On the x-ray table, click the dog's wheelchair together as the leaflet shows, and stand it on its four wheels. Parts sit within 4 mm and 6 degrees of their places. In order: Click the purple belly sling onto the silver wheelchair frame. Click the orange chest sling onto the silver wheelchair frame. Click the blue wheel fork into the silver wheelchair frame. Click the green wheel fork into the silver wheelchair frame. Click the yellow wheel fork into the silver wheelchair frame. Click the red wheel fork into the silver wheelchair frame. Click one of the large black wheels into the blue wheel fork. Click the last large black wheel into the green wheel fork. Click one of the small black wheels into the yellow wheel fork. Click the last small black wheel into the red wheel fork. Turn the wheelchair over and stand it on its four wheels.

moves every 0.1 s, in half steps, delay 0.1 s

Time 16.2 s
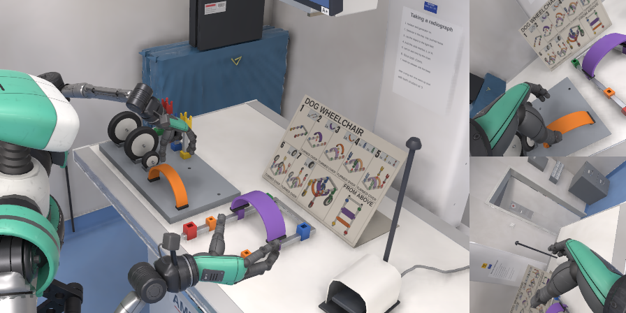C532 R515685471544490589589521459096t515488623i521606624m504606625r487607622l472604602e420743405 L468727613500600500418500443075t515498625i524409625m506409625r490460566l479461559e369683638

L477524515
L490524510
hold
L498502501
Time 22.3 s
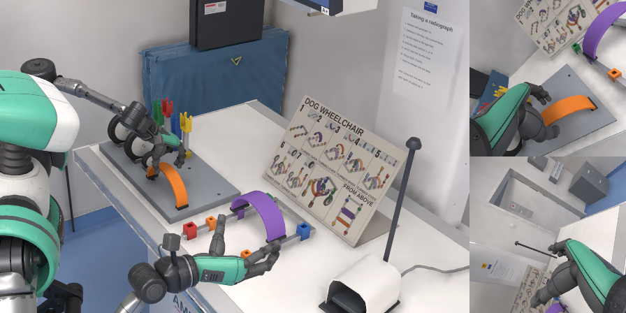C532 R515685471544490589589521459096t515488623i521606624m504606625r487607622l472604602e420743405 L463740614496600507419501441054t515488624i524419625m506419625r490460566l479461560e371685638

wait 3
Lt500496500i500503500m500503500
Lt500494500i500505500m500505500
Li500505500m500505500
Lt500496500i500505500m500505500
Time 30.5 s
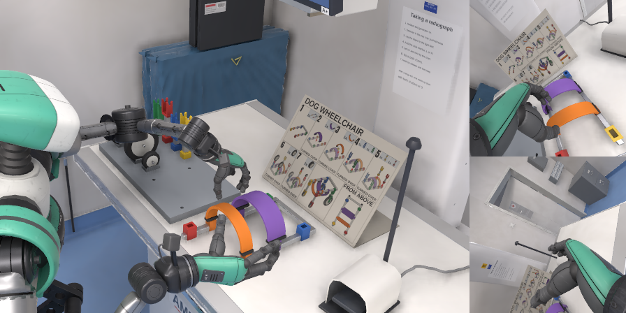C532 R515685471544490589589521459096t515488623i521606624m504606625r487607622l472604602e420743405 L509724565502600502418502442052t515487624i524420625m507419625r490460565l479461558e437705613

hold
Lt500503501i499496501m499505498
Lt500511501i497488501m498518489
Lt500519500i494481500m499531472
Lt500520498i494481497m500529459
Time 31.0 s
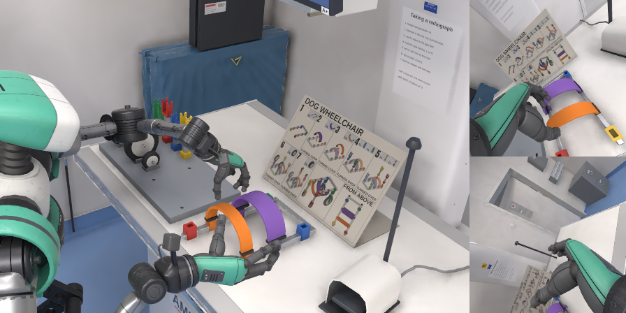C532 R515685471544490589589521459096t515488623i521606624m504606625r487607622l472604602e420743405 L509724565502600502418502442059t515498625i521406627m504441611r490460566l479462559e437706613

Lt500515498i495488497m502515466
Lm501505480
Lm500501492
hold
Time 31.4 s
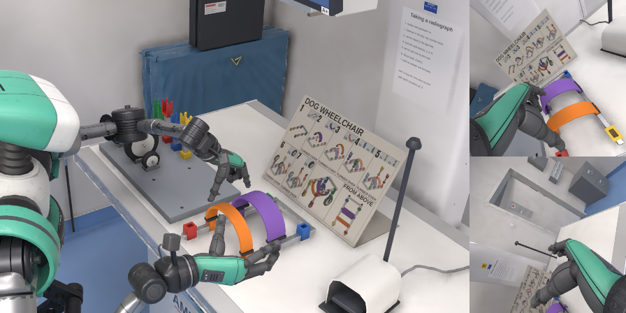C532 R515685471544490589589521459096t515488623i521606624m504606625r487607622l472604602e420743405 L509724565502600502418502442072t515512623i516394624m506456576r490460566l479462559e437706613

L497498504503502501500t500495502i500503501
L487496521506508499500t499489502i499508502
L474494544511518499500t500486501i499511501
L461492565514526497500t500489500i500513501
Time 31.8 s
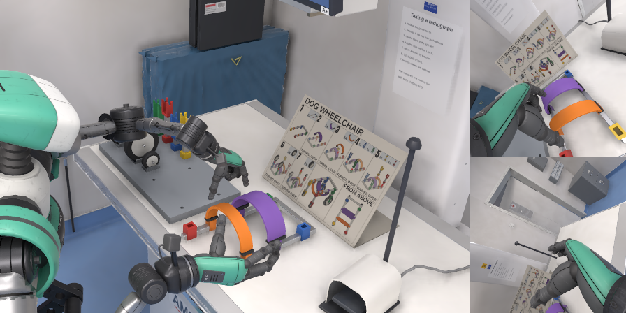C532 R515685471544490589589521459096t515488623i521606624m504606625r487607622l472604602e420743405 L506724570502600506415505448057t515501625i515403626m506456575r490460566l479462559e434705618

L454492578517530497500t500491500i500511500
L453492579517530497500t500489500i500511500
L454490578519532496500t500488500i500510500
L453492576519532496500t500495500i500505500
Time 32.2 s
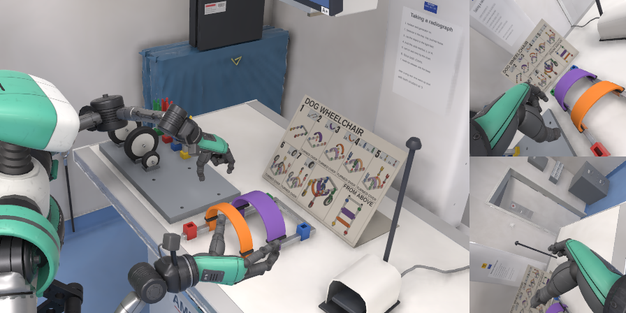C532 R515685471544490589589521459096t515488623i521606624m504606625r487607622l472604602e420743405 L496722586507598518406513469036t515488625i515418626m506456575r490460566l479462559e415704631

L453490576519532496500t501489499i501512499m500500498r500500499l500499500
L454492574518532499500t500501500i500502500m500500499r500500501
L456492573520532498500t500498500i500502500r500500501
L456492573519532496500m500500501
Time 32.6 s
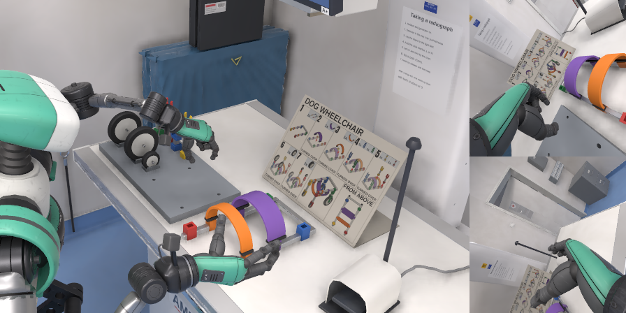C532 R515685471544490589589521459096t515488623i521606624m504606625r487607622l472604602e420743405 L487720602514595529402517494029t515484625i515423626m506456574r490460566l478461559e392699639

L456492573519532496500t500499500
L456492573517532497500
L457492574517532497500e383460483
L457492574519532496500e394466474
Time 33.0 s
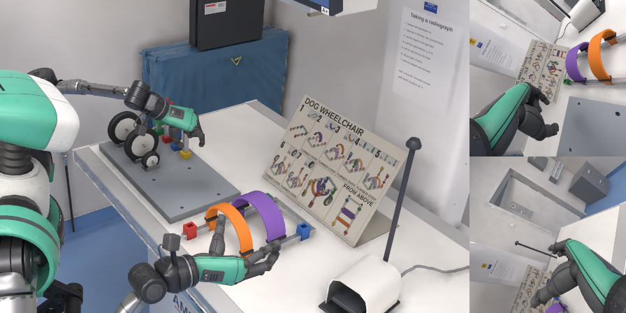C532 R515685471544490589589521459096t515488623i521606624m504606625r487607622l472604602e420743405 L478719618524590537404517520028t515483625i515424626m506456574r490460566l478461559e366690638

L457492574519532496500
L457492574519532496500
L455492575519532496500
L455492575519532496500
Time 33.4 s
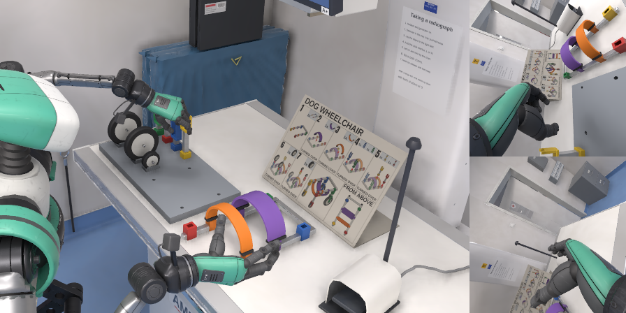C532 R515685471544490589589521459096t515488623i521606624m504606625r487607622l472604602e420743405 L469717633535584542411515544028t515483625i515424626m506456574r490460566l478461559e348685631

L453492576519532496500
L454492578520532498500
L454492578520532498500e479538491
L453494581520534498500
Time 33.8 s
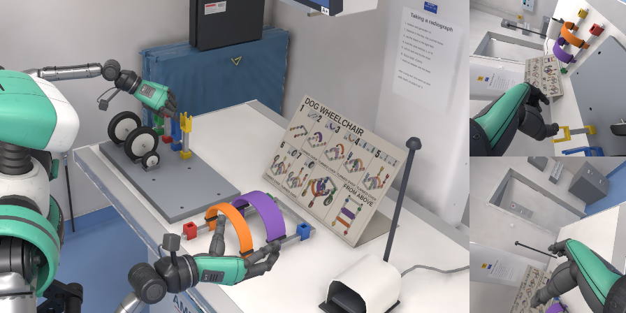C532 R515685471544490589589521459096t515488623i521606624m504606625r487607622l472604602e420743405 L459715650546577543424510564028t515483625i515424626m506456574r490460566l478461559e340689627

L454494583521534497500
L463504585519532496500
L476516584517528497500
L508536571512518500500
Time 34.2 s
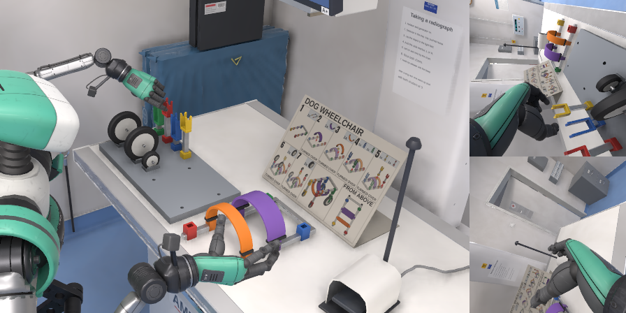C532 R515685471544490589589521459096t515488623i521606624m504606625r487607622l472604602e420743405 L452715665557571541439503579028t515483625i515424626m506456574r490460566l478461559e340694627

L534550552
L539548533503502501500
L527532519
L514516508
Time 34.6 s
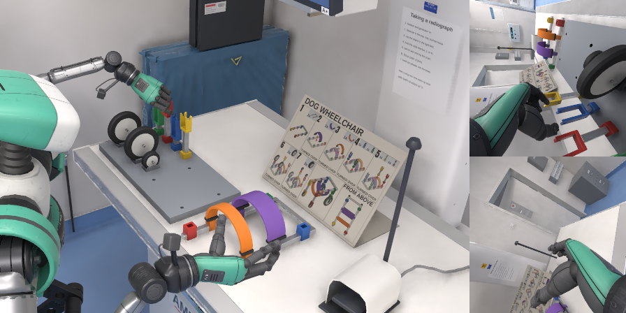C532 R515685471544490589589521459096t515488623i521606624m504606625r487607622l472604602e420743405 L458725676559570540444500583028t515483625i515424626m506456574r490460566l478461559e349696633

hold
hold
hold
L505510504500498500500
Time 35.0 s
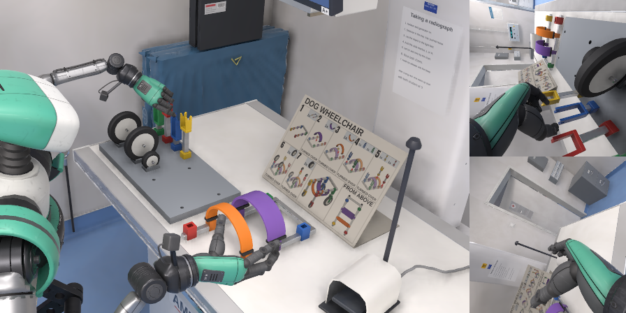C532 R515685471544490589589521459096t515488623i521606624m504606625r487607622l472604602e420743405 L459726676559570541444500583028t515483625i515424626m506456574r490460566l478461559e350696633

L511520508
L517526511
L521526513
L518524513
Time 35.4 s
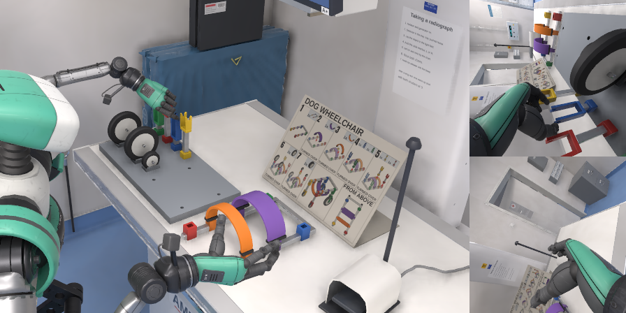C532 R515685471544490589589521459096t515488623i521606624m504606625r487607622l472604602e420743405 L462731678559570541443500582028t515483625i515424626m506456574r490460566l478461559e353696634

L515518510
L508510507
hold
hold
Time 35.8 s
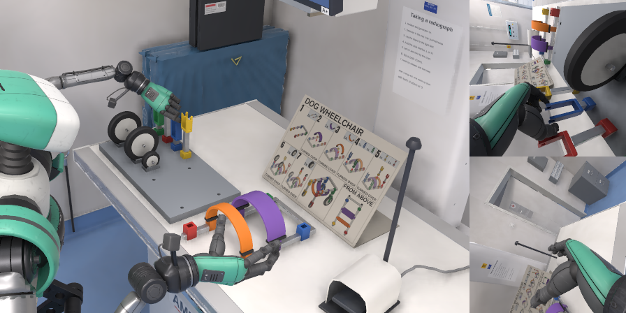C532 R515685471544490589589521459096t515488623i521606624m504606625r487607622l472604602e420743405 L464733680559570541443500582028t515483625i515424626m506456574r490460566l478461559e356696635

hold
Lt500494500i500505500
hold
Lt500495500i500505500
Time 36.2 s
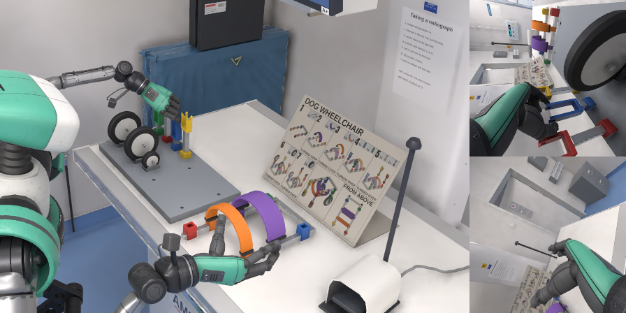C532 R515685471544490589589521459096t515488623i521606624m504606625r487607622l472604602e420743405 L464733680559570541443500582022t515479625i516427626m506456574r490460566l478461559e356696635

Lt500495500i500506500
Lt500495500
Lt500497499i500504499
Lt501490497i501510497m500500498r500500498l501500499
Lt501483495i502517495m500500497r500500497l501500497
L500490500t501481495i502518495m500500497
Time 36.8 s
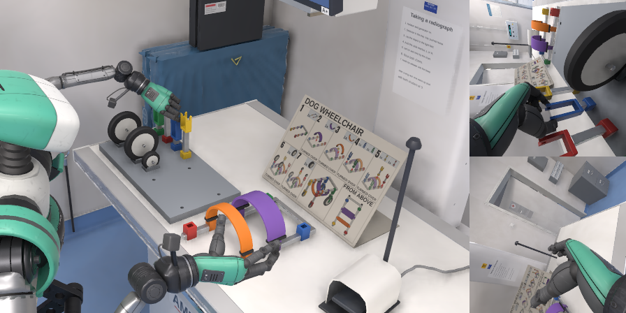C532 R515685471544490589589521459096t515488623i521606624m504606625r487607622l472604602e420743405 L464733680559570541443500582017t515476624i516431625m506456573r490460565l479461559e356696635

L499472498i502518495m500500497r500500497l500500497
L499450498m500500497r500500497
L499432498m500500497r500500497l500499498
L513424507m500500497r500500497l501499498
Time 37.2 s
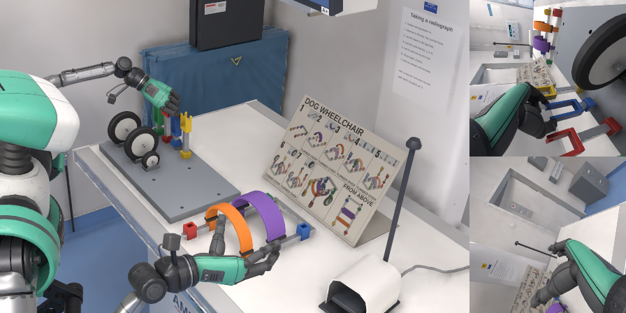C532 R515685471544490589589521459096t515488623i521606624m504606625r487607622l472604602e420743405 L464726680559570541443500582016t515475624i515432625m506456569r491460561l479460555e356696635

L533424518
L559442524m500500497r500499497l500499498
L581470519
L589492492m500500497r499499498l500499498
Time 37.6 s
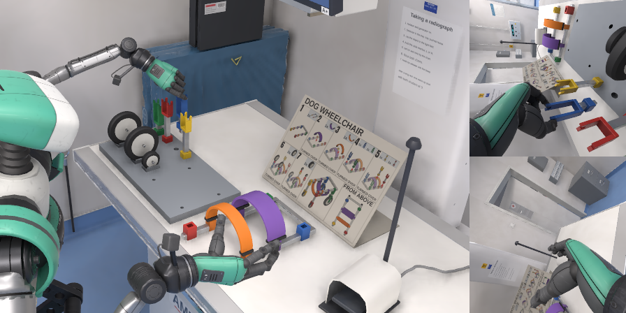C532 R515685471544490589589521459096t515488623i521606624m504606625r487607622l472604602e420743405 L472712684559570541443500582016t515475624i515432625m506456566r491459558l479459552e370694639

L581498452
L569498423
L563498412m500499499r500499499
L562500410
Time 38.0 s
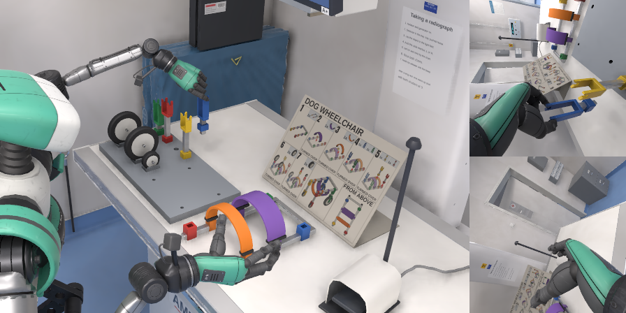C532 R515685471544490589589521459096t515488623i521606624m504606625r487607622l472604602e420743405 L489712673559570541443499582016t515475624i515432625m506456563r490459557l479458551e377694640

L563502412
L565502411
L563502412
L562502410
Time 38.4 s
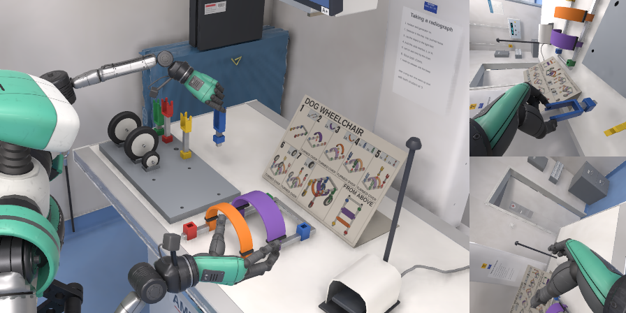C532 R515685471544490589589521459096t515488623i521606624m504606625r487607622l472604602e420743405 L503712655559570541443499582017t515475624i515432625m506455563r490458556l479458551e385694640

L562500410e548494496
L563500412e555490492
L563498412e560490489
L562502410
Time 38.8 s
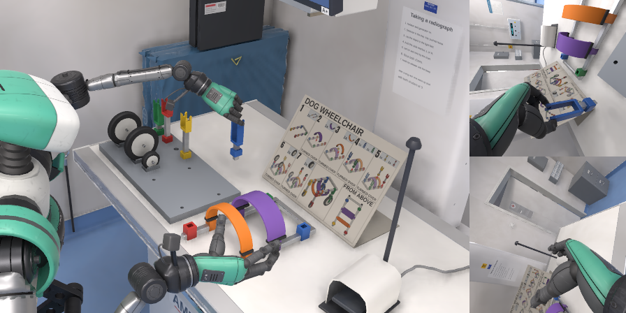C532 R515685471544490589589521459096t515488623i521606624m504606625r487607622l472604602e420743405 L517713637559569541443499582017t515475624i515432625m506455563r490458556l479458551e396693638

L561502413
L561500413
L563500412
L562500410
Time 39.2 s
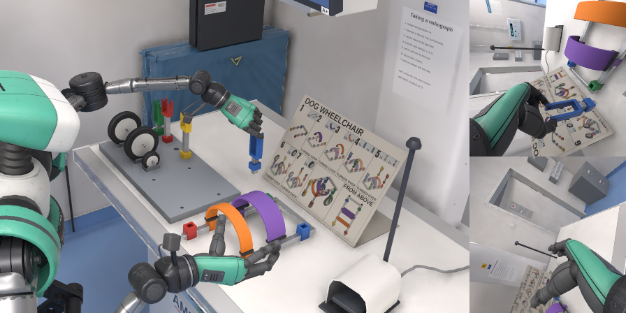C532 R515685471544490589589521459096t515488623i521606624m504606625r487607622l472604602e420743405 L530713618559569541443499582017t515475624i515432625m506455563r490458556l479458551e411692634

L563500412e570488461
L561502413e573486455
L560498411e570488449
L560502411e569494443
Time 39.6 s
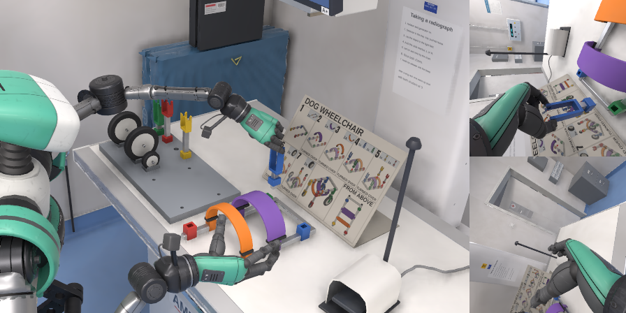C532 R515685471544490589589521459096t515488623i521606624m504606625r487607622l472604602e420743405 L542713602559569541443499582017t515475624i515432625m506455563r490458556l479458551e423690627

L563504412e565494436
L557514418500500500500
L550526426
L538536445
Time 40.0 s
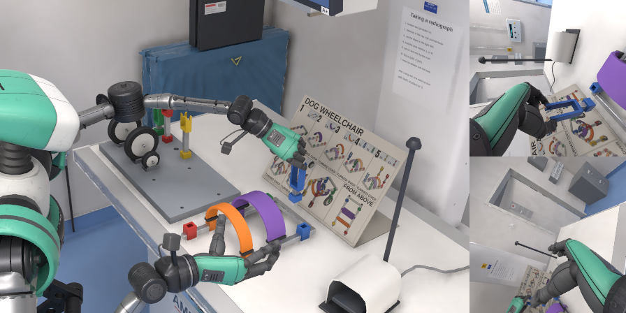C532 R515685471544490589589521459096t515488623i521606624m504606625r487607622l472604602e420743405 L557715582559570541443499582017t515475624i515432625m506455563r490458556l479458551e440690611

L524536466
L512526484
L504512495
L500500500499500498500
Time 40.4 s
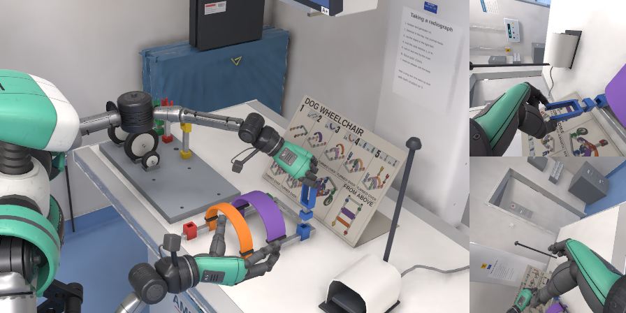C532 R515685471544490589589521459096t515488623i521606624m504606625r487607622l472604602e420743405 L562722575559569541443499582017t515475624i515432625m506455563r490458556l479458551e443692606

hold
hold
hold
L494502501
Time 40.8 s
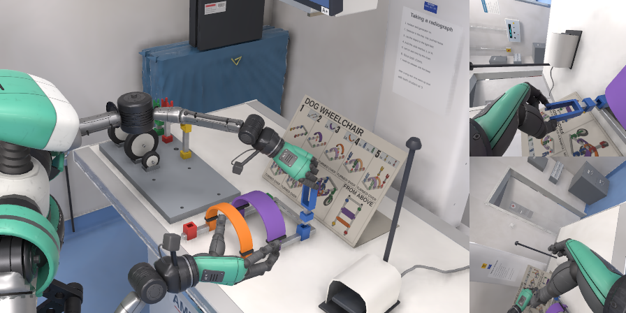C532 R515685471544490589589521459096t515488623i521606624m504606625r487607622l472604602e420743405 L562722575559569541443500582017t515475624i515432625m506455563r490458556l479458551e443692606

L488504502499502498500
L490508503
L497514502
L500518500
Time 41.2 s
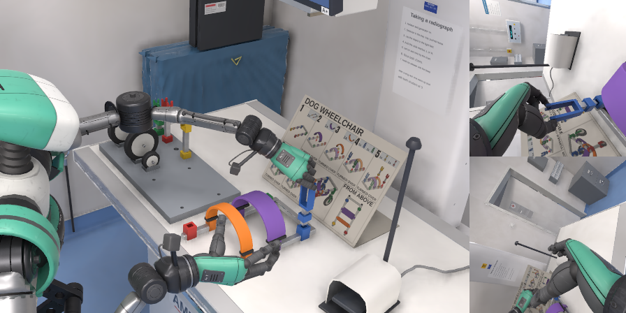C532 R515685471544490589589521459096t515488623i521606624m504606625r487607622l472604602e420743405 L560723576560569540444501583017t515475624i515432625m506455563r490458556l479458551e442693609

L500518500
L500510500
hold
hold
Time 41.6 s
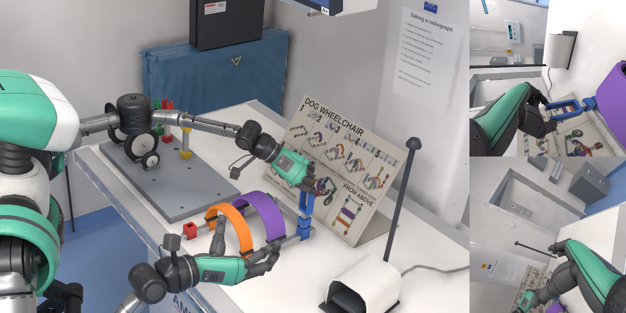C532 R515685471544490589589521459096t515488623i521606624m504606625r487607622l472604602e420743405 L560727576560569540444501583017t515475624i515432625m506455563r490458556l479458551e442694609

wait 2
L500504500t502472490i504527490m500500501r500499500
L500512500t504463485i506535485
L498520501500498500500i507535484
L499524503500496500500t504463484i507536483
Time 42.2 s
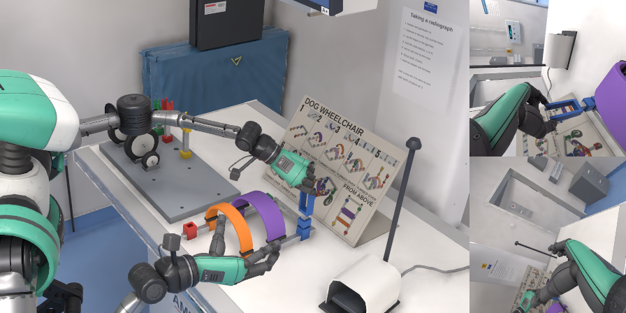C532 R515685471544490589589521459096t515488623i521606624m504606625r487607622l472604602e420743405 L560728576560569540444501583015t515474624i515432625m506455563r490457556l479458551e442695608

L497530504501496502500m500500499e501504502
L498538505501496502500e501506502
L500548509
L500556512
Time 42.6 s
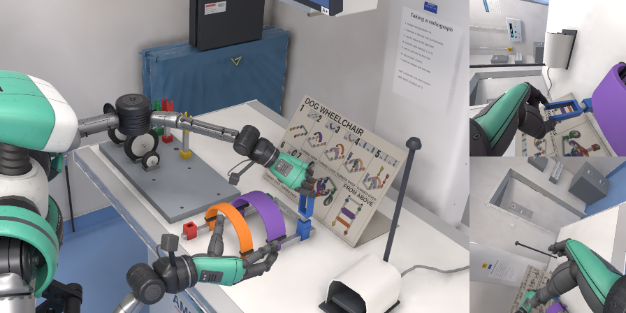C532 R514685471544490589589521459096t515488623i521606624m504606625r487607622l472604602e420743405 L560729576561567541442503581014t512473623i515432625m506455563r490457556l479458551e442695609

L498556508
L499552507
L501530506
L500510504
